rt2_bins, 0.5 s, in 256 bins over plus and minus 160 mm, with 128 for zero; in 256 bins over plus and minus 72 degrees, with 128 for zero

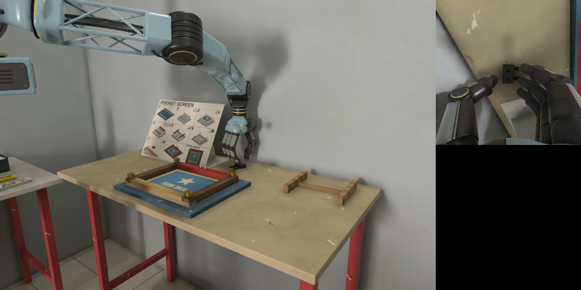R 899 136 52, -1 -1 -100, -100 1 1, 40, tips 0 -33 176, 30 30 178, 0 30 178, -30 31 178. Camera 168 -948 433, 48 84 -25, 86 -50 -2

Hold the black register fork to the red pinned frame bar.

0 128 130 105 128 128 128 188 128 128 128 128 128 128 128 128 128 128 128 128
